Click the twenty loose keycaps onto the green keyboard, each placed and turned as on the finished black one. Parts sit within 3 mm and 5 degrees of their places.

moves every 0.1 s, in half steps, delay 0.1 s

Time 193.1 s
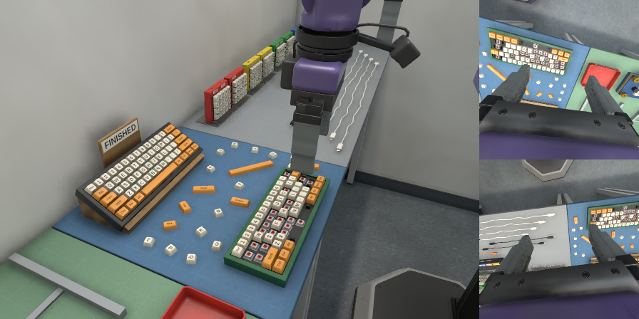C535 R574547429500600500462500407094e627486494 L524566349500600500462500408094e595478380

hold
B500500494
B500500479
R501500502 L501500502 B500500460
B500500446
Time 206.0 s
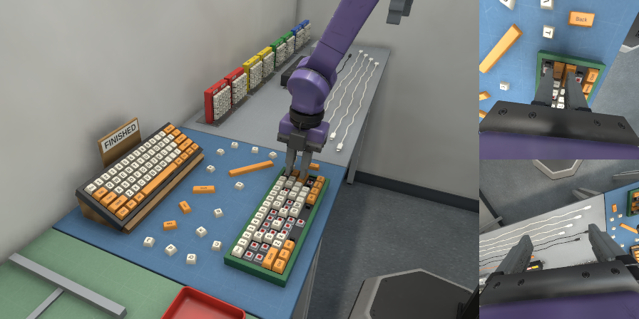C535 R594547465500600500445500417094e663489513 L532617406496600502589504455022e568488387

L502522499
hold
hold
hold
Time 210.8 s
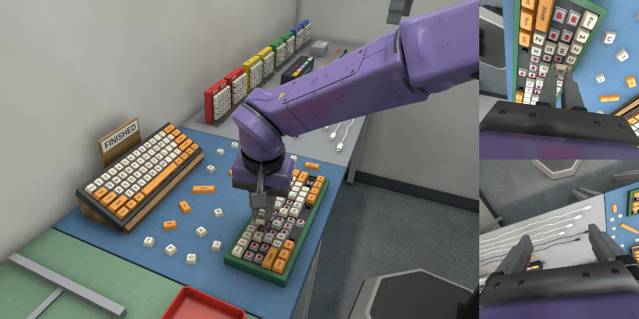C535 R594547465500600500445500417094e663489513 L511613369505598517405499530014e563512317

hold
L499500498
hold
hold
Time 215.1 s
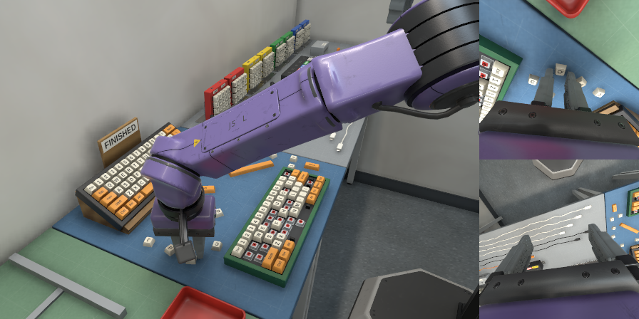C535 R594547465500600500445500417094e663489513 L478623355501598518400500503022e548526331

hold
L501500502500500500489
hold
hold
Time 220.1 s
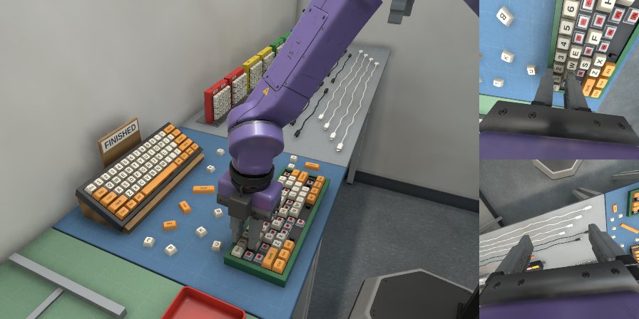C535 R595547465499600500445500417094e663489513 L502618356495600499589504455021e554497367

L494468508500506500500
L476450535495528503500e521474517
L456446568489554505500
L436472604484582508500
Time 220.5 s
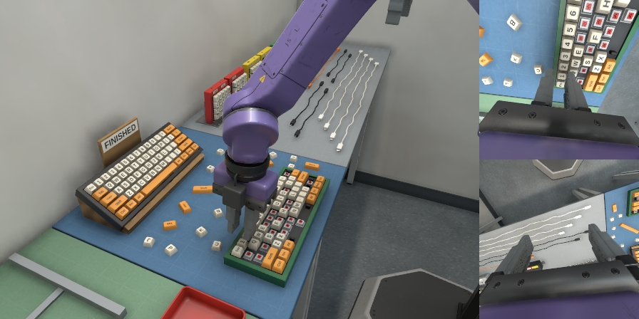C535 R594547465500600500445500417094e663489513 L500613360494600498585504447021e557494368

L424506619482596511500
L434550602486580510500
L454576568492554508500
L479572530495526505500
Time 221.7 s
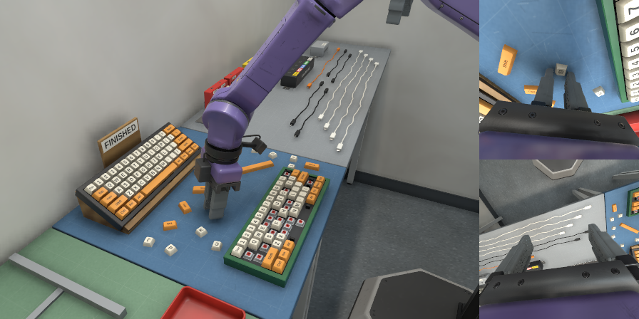C535 R594547465500600500445500417094e663489513 L486624381484598493540500409021e550506381

hold
hold
L500498500
L502492501500504500497
L506484500500514500500
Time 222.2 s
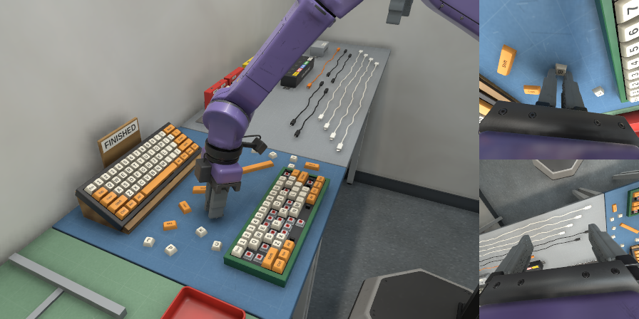C535 R594547465500600500445500417094e663489513 L486624381484598493540500408014e550506381

L516470500500536500500
L528456497500560500500
L544448495500586500500
L555450496500606500500
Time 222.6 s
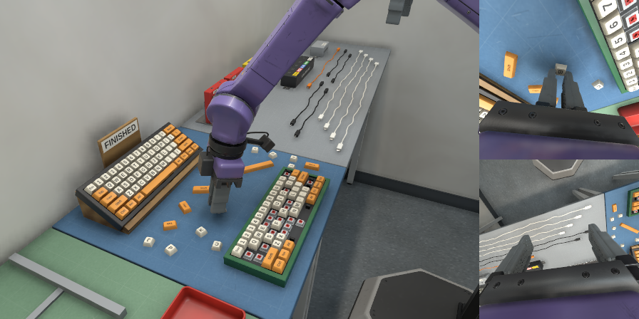C535 R594547465500600500445500417094e663489513 L489619381483598496523500403014e552501376

L563464496500616500500
L565478495499620498500
L568492492499620498500
L568498492499622498500
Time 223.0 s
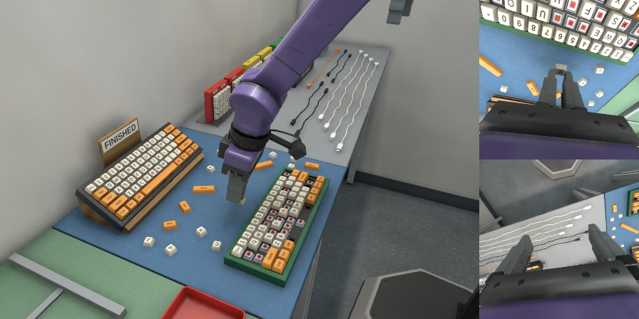C535 R595547465500600500445500417094e663489513 L499612380484598508456500410014e558492358

L572502489500622500500e520522381
L574504489500622500500
L574508484500620500500
L572512483500618500500
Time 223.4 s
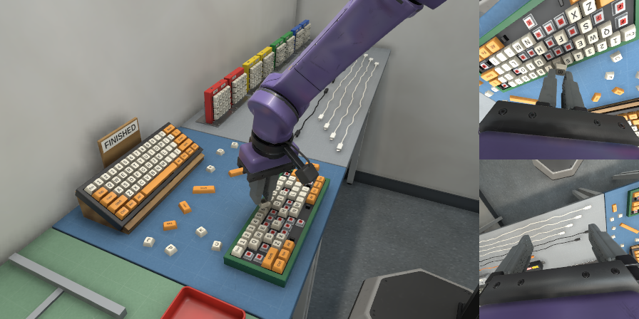C535 R594547465500600500445500417094e663489513 L512612378494598517406500465014e561495337

L566514483498606501500
L554514486498588501500e506512478
L537512490498558499500e501496504
L521506494499534498500e498490515
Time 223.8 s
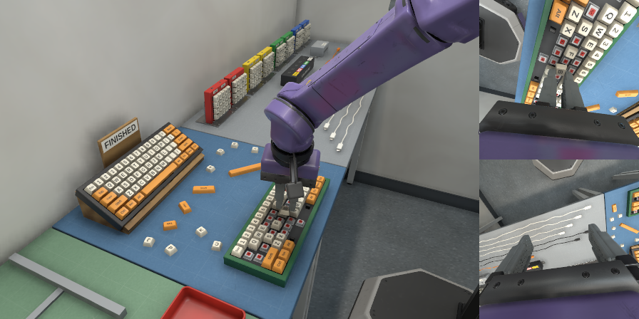C535 R594547465500600500445500417094e663489513 L524614375505598517405499531014e564501325

L510504497
hold
L499500498500500500500
hold
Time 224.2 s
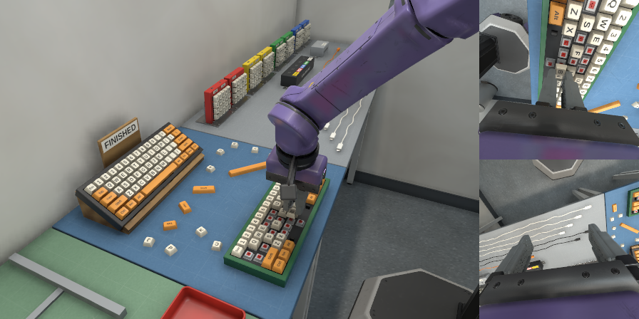C535 R594547465500600500445500417094e663489513 L526615374508598516411500545014e564499326

hold
L501510502
L501520502500502500500
L501520502
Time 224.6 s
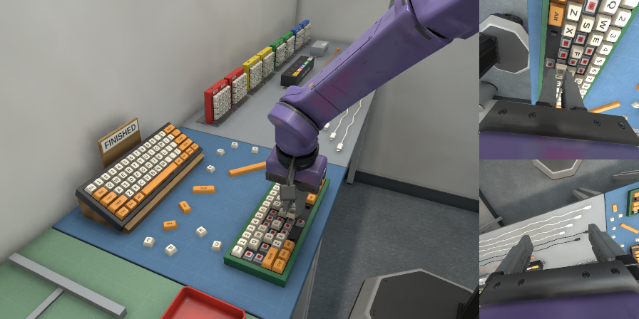C535 R594547465500600500445500417094e663489513 L526615374508598516411500545014e564499327

hold
L500502500
hold
hold
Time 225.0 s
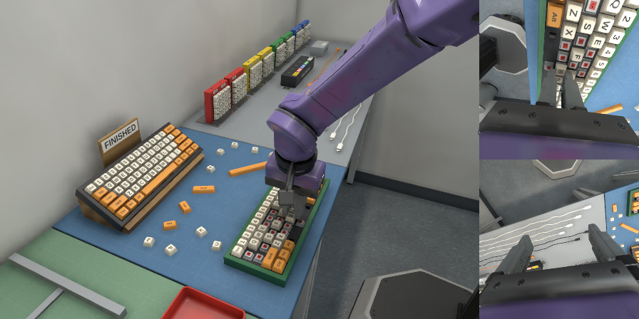C535 R594547465500600500445500417094e663489513 L526617375508598516411500546014e562501327

L500500500500500500508
hold
hold
hold
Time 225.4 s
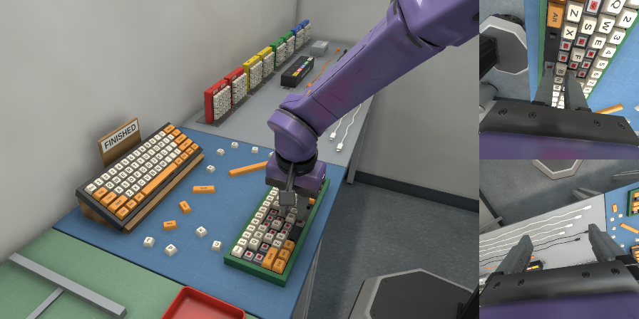C535 R594547465500600500445500417094e663489513 L526618375508598516411500545022e562501327

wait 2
L498494501493500506500
L492490502486500510500
L482490503481500515500
L474498505484500517500
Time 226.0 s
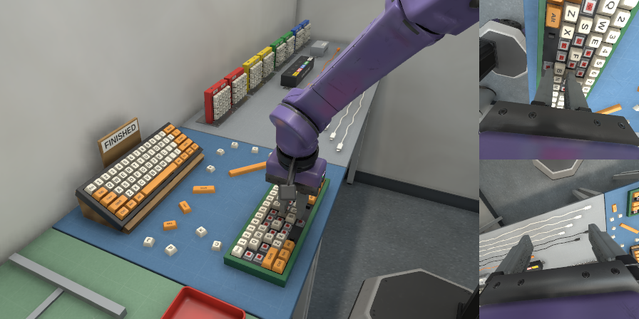C535 R594547465500600500445500417094e663489513 L525617374504599511411499546022e562498330

L478504504489500513500
L488512503
L496518501
L499524498
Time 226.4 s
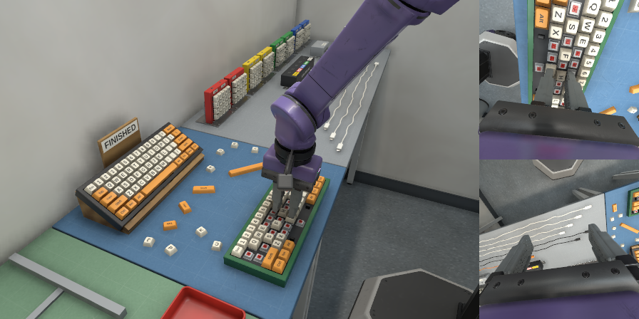C535 R594547465500600500445500417094e663489513 L522618375498600504411496546022e561495339

L499522498
L499522498
hold
hold
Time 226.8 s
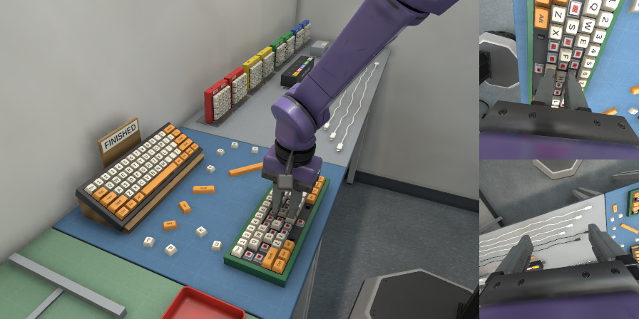C535 R595547465499600500445500417094e663489513 L522618375497600504411496546022e560495340

hold
L499506498
L498490499
L491480498502494499500
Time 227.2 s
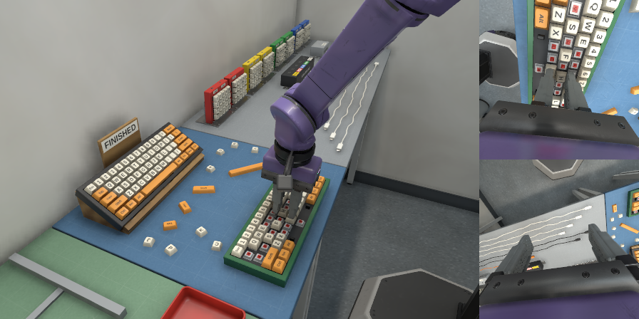C535 R595547465500600500445500417094e663489513 L522618375498600504411496546022e560495340

L481472497502484499500
L453478494504460499500
L417488491504436499500
L374496486508406498500e461536517
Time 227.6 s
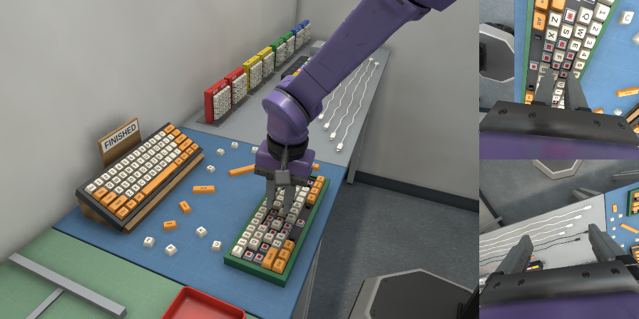C535 R595547465500600500445500417094e663489513 L517614374498600505405496532022e561494339

L345500479510386497500e451548525
L332500474512374499500e447558535
L331498470511370501500e445564550
L332496468512370505500
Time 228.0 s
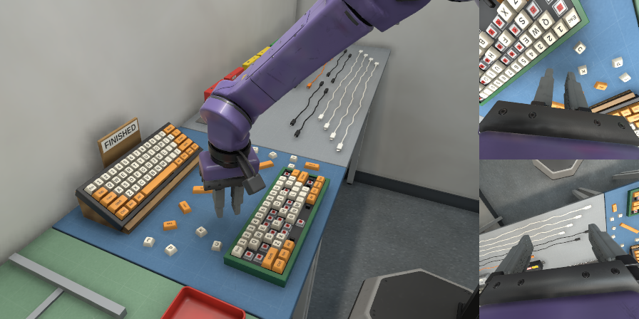C535 R594547465500600500445500417094e663489513 L494614371496600508404498474022e553502343

L337498469510374508500
L354506471508386508500
L379518474506404507500
L419536482503436505500
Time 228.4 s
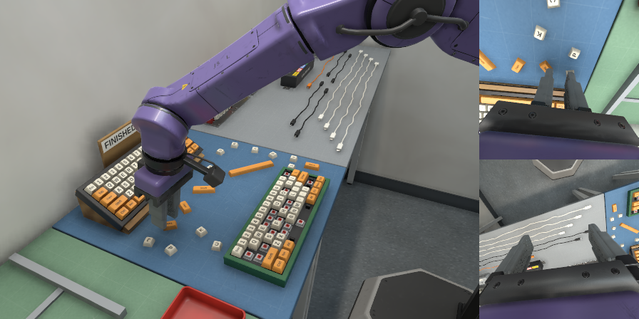C535 R594547465500600500445500417094e663489513 L465614366487599507450500413022e544516353

L454550490501462504500
L480548495
L493536498
hold
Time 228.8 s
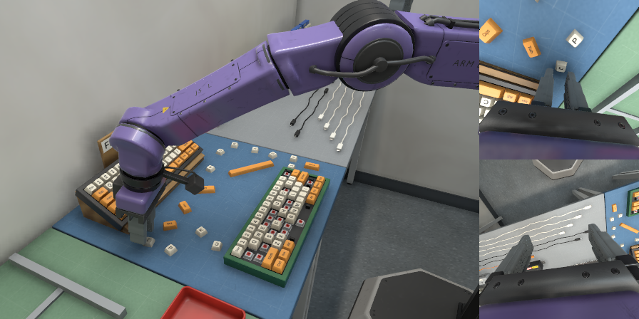C535 R594547465500600500445500417094e663489513 L454622363484599504479500402022e539532359

L500508500501500502500
hold
hold
hold
L500500500500500500489
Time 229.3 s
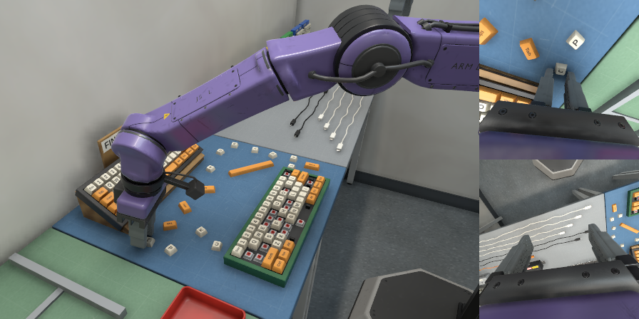C535 R594547465500600500445500417094e663489513 L454623363483598504479500402022e539534359

hold
hold
hold
L502496501
L509484502500506500500
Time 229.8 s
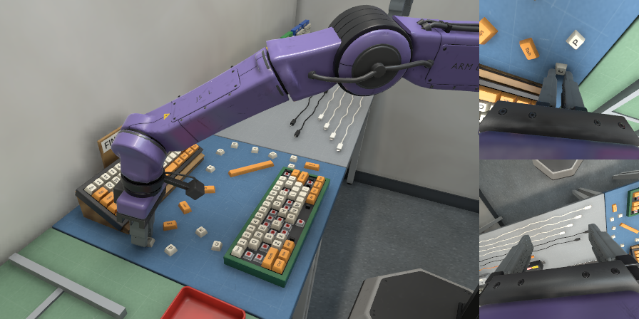C535 R594547465500600500445500417094e663489513 L454624363483598504479500402014e539534359

L520468507500516500500
L550444516500538500500
L586430529500564500500
L627436541500592500500
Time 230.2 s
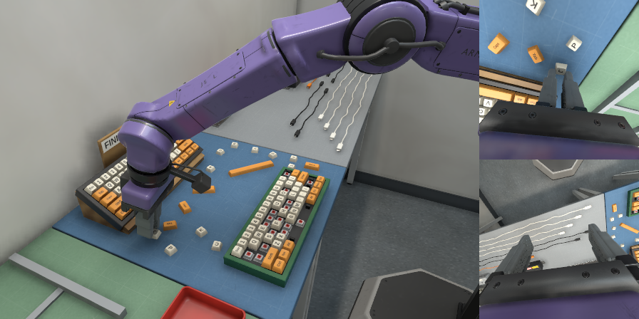C535 R594547465500600500445500417094e663489513 L457619364483598505470500405014e541526357

L656456550498614501500
L673480553498626499500
L680494554499632498500
L681504549499632498500
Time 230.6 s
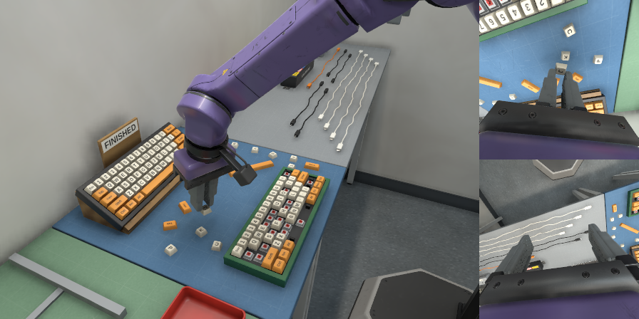C535 R595547465500600500445500417094e663489513 L486610373490598514414499449014e551504346

L678510546499630498500e544480432
L660518540499616498500
L635524533499596498500
L591524522499566498500
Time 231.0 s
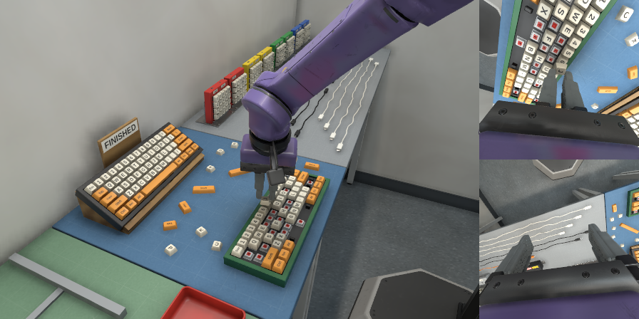C535 R595547465500600500445500417094e663489513 L516612381503598517402499522014e560499334

L553518511499538498500
L522510505499516498500
hold
hold
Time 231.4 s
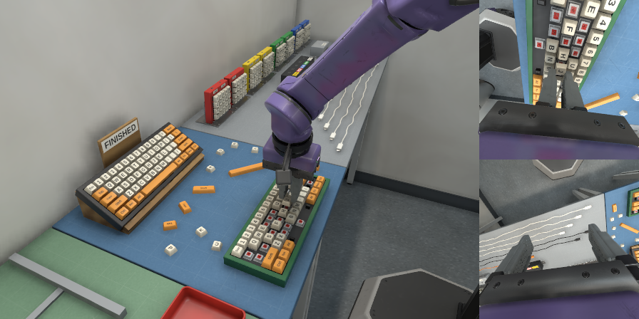C535 R594547465500600500445500417094e663489513 L525615383507599516410500544014e560499332

hold
hold
L500512500
L500520500500502500500
L500520500
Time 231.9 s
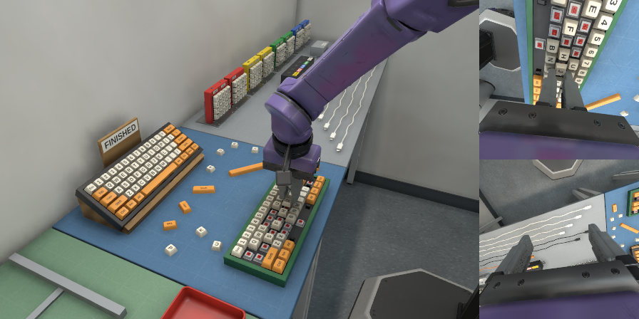C535 R594547465500600500445500417094e663489513 L525616383508598516410500544014e560499333

hold
L500502500
hold
hold
L500502500500500500508
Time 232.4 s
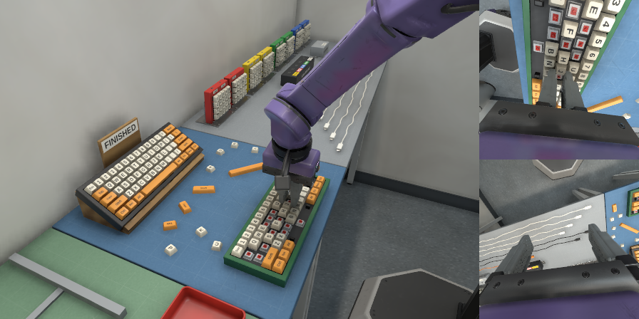C535 R594547465500600500445500417094e663489513 L525617383507598516411500545014e559501333

hold
hold
hold
L496496501495500503500
L490490503488498509500
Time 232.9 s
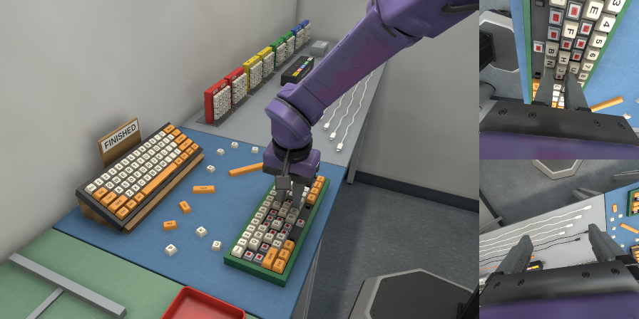C535 R595547465500600500445500417094e663489513 L525617383507599515411500545021e559501333

L480492503483498515500
L474496503482500517500
L478504502
L487510499
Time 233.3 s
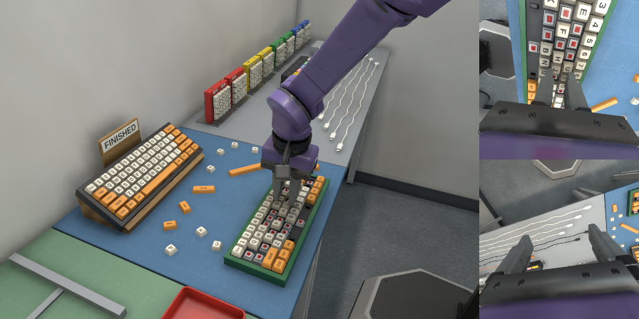C535 R594547465500600500445500417094e663489513 L523616383501600508410498545022e559496342

L496520499
L499524498
L502522499
hold
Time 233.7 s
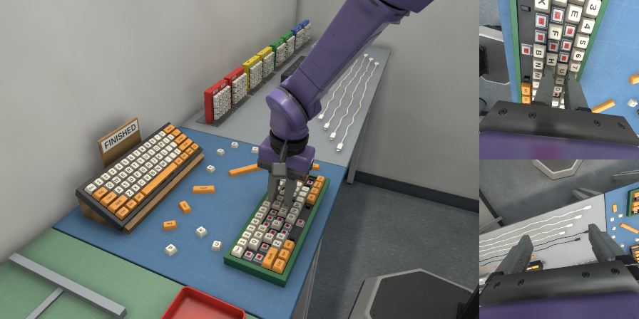C535 R595547465500600500445500417094e663489513 L521618384498600505411496545021e557496345

hold
hold
hold
hold
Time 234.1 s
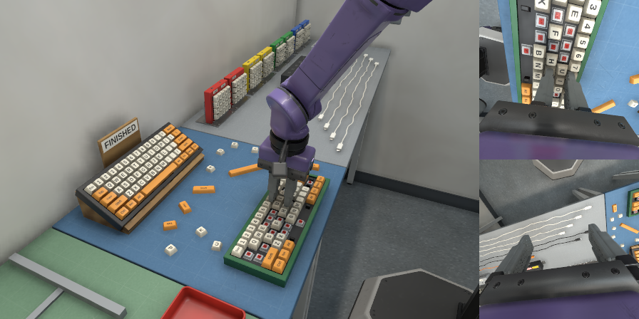C535 R595547465500600500445500417094e663489513 L521618384497600504411496545021e557496346

hold
L501494502
L505470511
L516450552505498497500
L530444598507496496500e511478524
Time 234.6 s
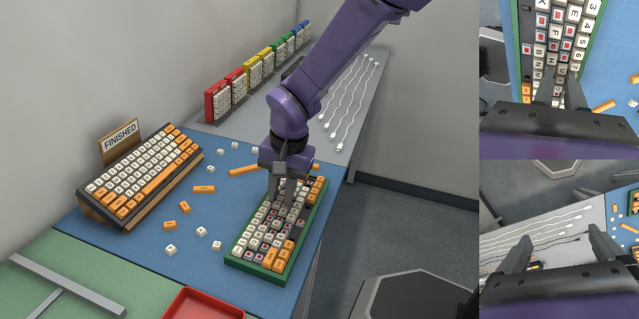C535 R594547465500600500445500417094e663489513 L521617384498600504411496545022e558495346

L545460645511494493500
L552484672512494491500
L556508686513494488500
L553526678513494488500
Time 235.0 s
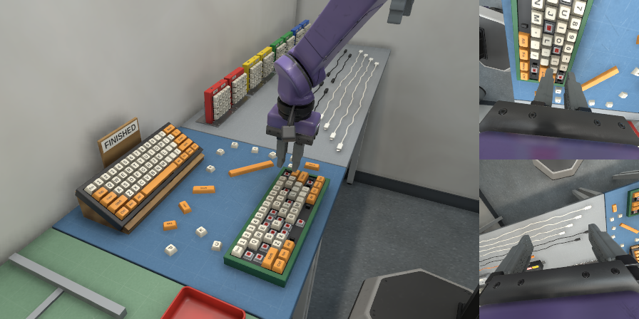C535 R595547465500600500445500417094e663489513 L527609406501600509409497542022e558492354

L544552642510494491500
L531572595509496494500
L517570547
L505552517
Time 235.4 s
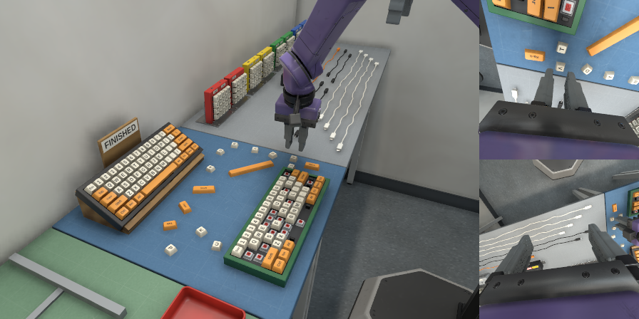C535 R594547465500600500445500417094e663489513 L535617432506599514408500539022e553499374

L499528502
hold
hold
hold
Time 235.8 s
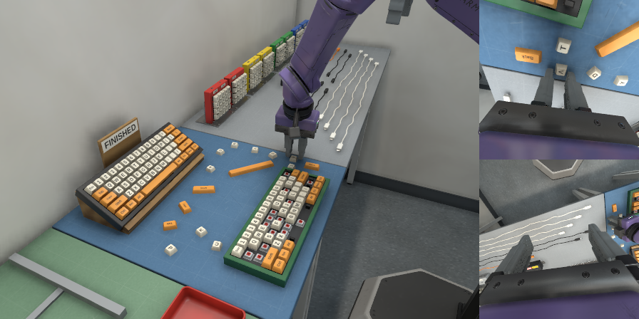C535 R594547465500600500445500417094e663489513 L536624435507598516408500539022e551503377

hold
L500500500500500500489
hold
L500500500
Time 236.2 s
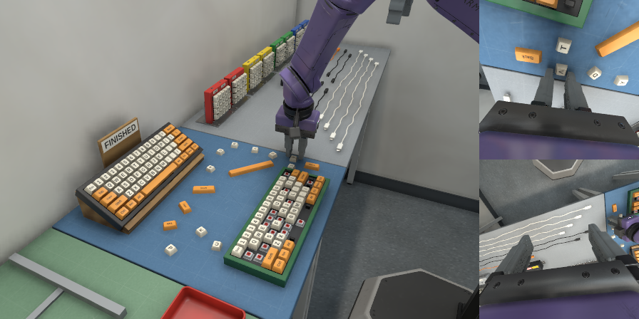C535 R594547465500600500445500417094e663489513 L536624435507598516408500539020e551503377

hold
L500498500
L499486498
L497468488
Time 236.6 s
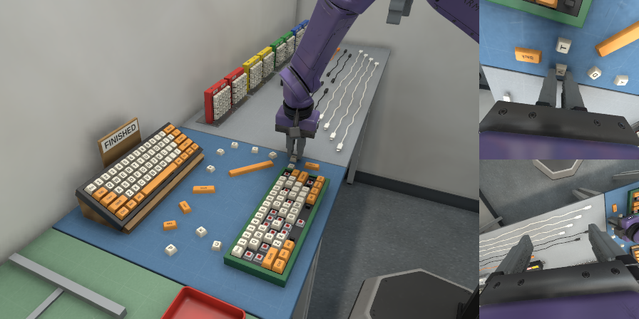C535 R594547465500600500445500417094e663489513 L536623435507598516408500539014e551503377

L490444453
L483430411500502500500
L474438364500504500500
L470458332498506501500
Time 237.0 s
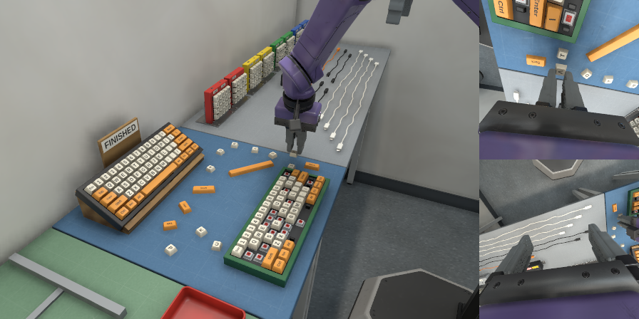C535 R594547466500600500445500417094e663489513 L534615428507598517408500539014e553498368

L465482315
L467496312498506499500
L468510318
L471522330498506499500
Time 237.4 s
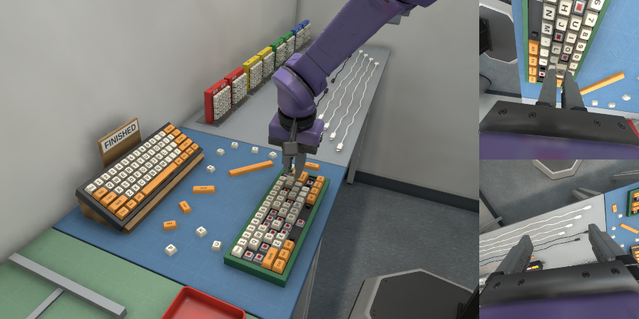C535 R594547465500600500445500417094e663489513 L528610393507598517409499542014e559495341

L477528367e526516441
L485528411e511504480
L493518456e501496504
L496508485e499496504
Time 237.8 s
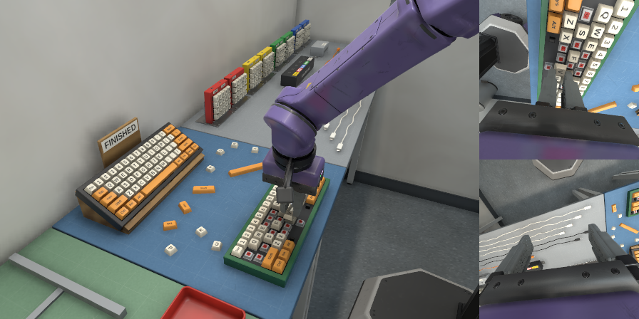C535 R594547465500600500445500417094e663489513 L525614372508598517410500544014e565499326

L499502496
hold
hold
hold
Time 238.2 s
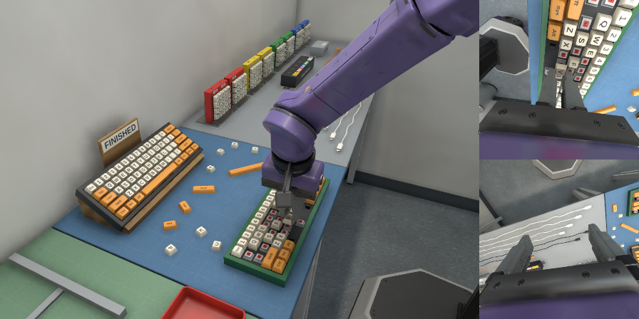C535 R594547465500600500445500417094e663489513 L524615370508598516410500544014e564499327

L501510502501502502500
L501520502
L500520500
hold
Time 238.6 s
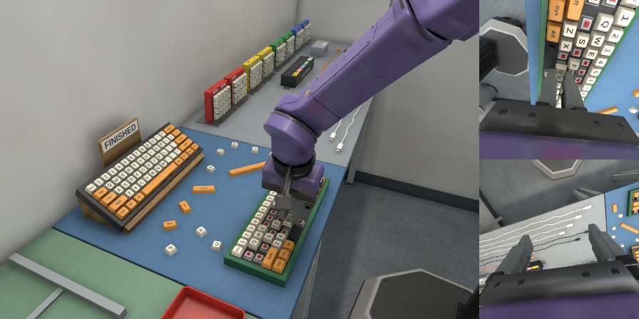C535 R594547465500600500445500417094e663489513 L524617370507598516411499545014e564499327

hold
hold
L500498500500500500510
L500500500500500500508
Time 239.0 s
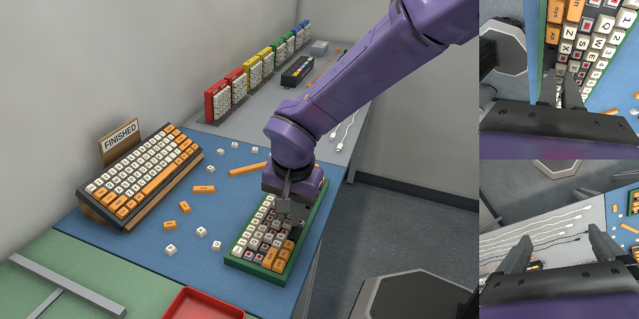C535 R594547465500600500445500417094e663489513 L524618370507598516411499545014e563500327

L500500500
hold
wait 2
L498494501493500504500
L492488502486500510500
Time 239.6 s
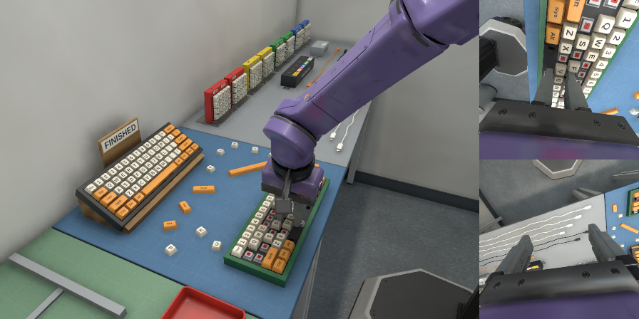C535 R594547465500600500445500417094e663489513 L524618370507598516411499545022e563500327

L480490503483500515500
L474496505484500517500
L478506504489500511500
L488512503
